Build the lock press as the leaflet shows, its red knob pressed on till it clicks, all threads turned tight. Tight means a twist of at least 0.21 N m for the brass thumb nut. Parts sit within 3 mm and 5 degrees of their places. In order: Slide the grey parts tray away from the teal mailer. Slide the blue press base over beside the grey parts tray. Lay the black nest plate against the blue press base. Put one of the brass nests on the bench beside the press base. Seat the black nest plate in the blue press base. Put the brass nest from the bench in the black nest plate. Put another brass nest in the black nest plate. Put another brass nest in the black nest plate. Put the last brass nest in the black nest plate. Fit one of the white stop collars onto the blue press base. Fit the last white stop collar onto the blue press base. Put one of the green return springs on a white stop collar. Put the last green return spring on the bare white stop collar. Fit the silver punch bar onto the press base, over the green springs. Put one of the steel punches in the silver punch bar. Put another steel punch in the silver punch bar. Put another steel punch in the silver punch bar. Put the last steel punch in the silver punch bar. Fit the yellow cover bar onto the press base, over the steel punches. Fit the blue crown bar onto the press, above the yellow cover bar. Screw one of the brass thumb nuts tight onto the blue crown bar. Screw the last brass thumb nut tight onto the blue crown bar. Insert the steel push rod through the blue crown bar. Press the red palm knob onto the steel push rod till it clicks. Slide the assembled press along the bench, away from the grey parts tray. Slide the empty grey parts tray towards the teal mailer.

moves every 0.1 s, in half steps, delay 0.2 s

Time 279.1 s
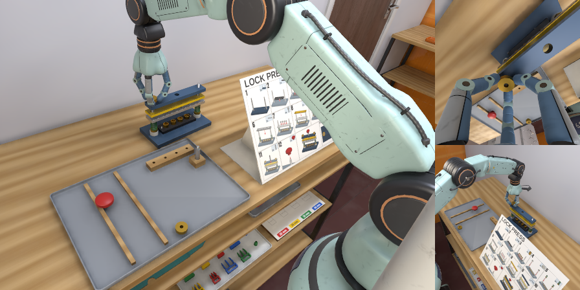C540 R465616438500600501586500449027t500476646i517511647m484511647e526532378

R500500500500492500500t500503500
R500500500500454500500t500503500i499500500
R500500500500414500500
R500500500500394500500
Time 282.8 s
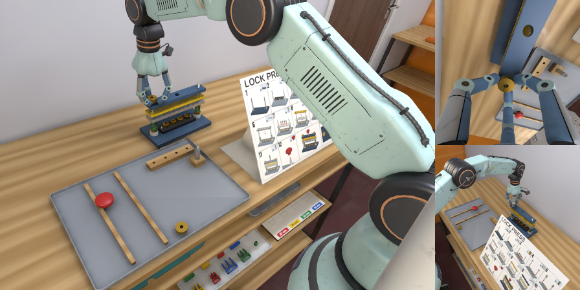C540 R465616437501600500553500415026t500476646i517511646m485510646e525533378

R500500500501586501500t500505498i494496497m505497497
R500500500500606500500t500506498i493496497m506495497
R500500500499608499500t500507497i492496496m507494496
R500498500500610500500i492496496m508493496
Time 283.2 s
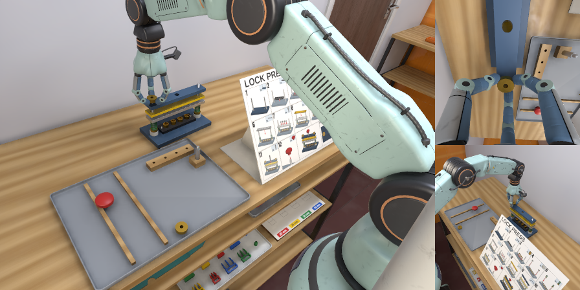C540 R465616437500600501502501400024t500477646i516509646m486511645e526532378

R501498501500610500500t500508497i491496496
R503498500500610500500
R503498500500612500500m509492495
R503498500500608500500
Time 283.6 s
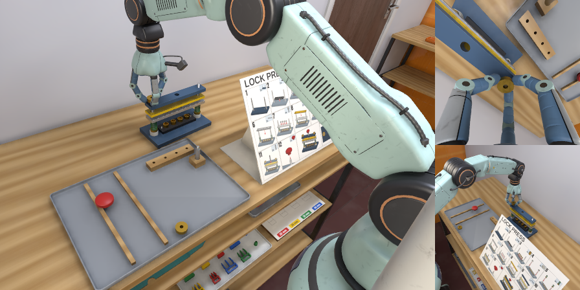C540 R465616437500600500427500432023t500478646i515509646m485511646e525533378

R504500498500608500500
R504500498500612500500
R504498498499610501500
R506498497497608500500
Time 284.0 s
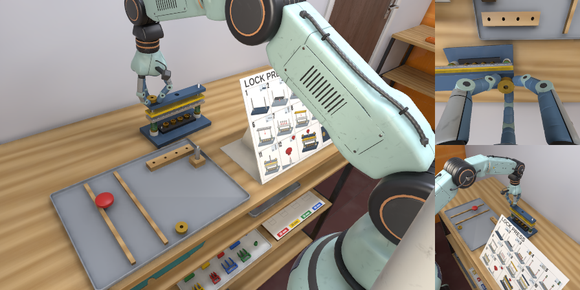C540 R464616438500600501400500508023t500479645i514510646m485513646e525533378

R506498497499610499500
R506500497499612499500t500504498i492495496m508488494
R504500496500612500500
R504498496500612500500
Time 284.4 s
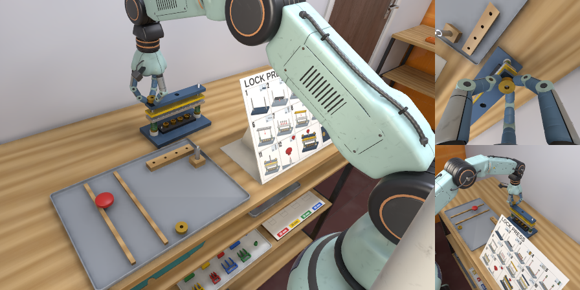C540 R465616438500600500430500571024t500480645i515511646m485514646e525533378

R505498494500610500500
R505498494499610501500i491495496
R503498494499610501500m508487494
R503498494499612499500m509487494
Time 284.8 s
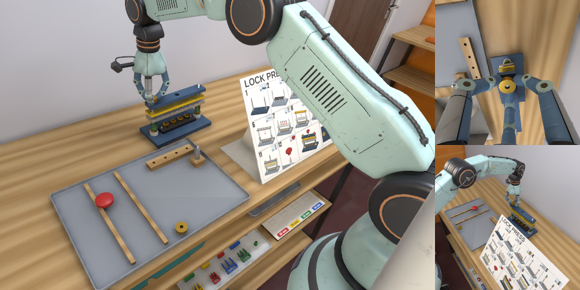C540 R465616438500600501505499600024t500480645i516511646m486514645e525533378

R501498493499610499500i490495495
R501498493500608500500t500504499i489496495
R501498493500610500500m507488495
R500498494500610500500m508488494
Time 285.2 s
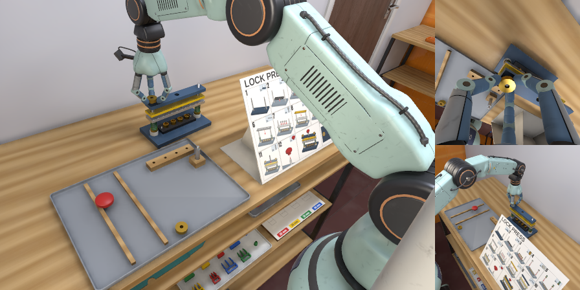C540 R465616438500600501584499555023t500479645i516511646m487512645e526533378

R497498494499608501500
R497498494499608501500
R498498496500602500500
R498498496500564500500
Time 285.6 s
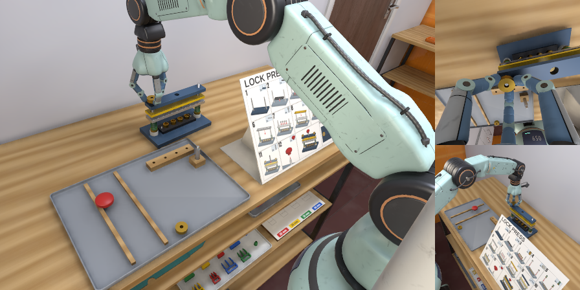C540 R465616438500600500597500476023t500478646i515511646m487511645e526532378

R497498497500524500500i492496496m507490494
hold
hold
Rt500505498i494497497m506493496
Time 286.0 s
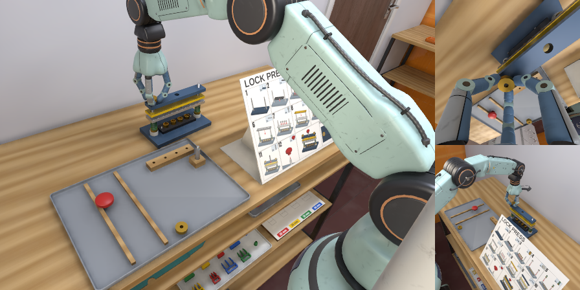C540 R465616438500600501586500449024t500477646i515511646m487511645e526532378

Rt500502499i498499499m502497499
Rt500499500i501501500m499501500
Rt500498500i502501500m498501500
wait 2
R500500500500492500500t500501500
R500500500500454500500i499499499
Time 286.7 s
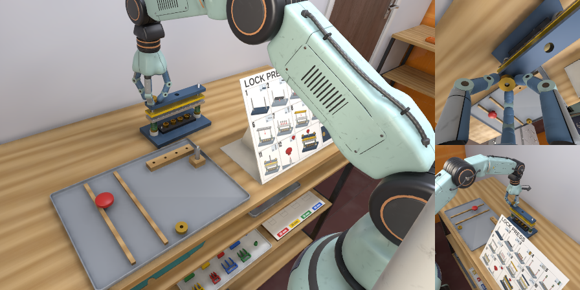C540 R465616437500600500586500449028t500475646i518513646m485512645e526532378

R500500500500412500500
R500500500500394500500t500501500
R500500500500390500500
R499500499500390500500i498497499
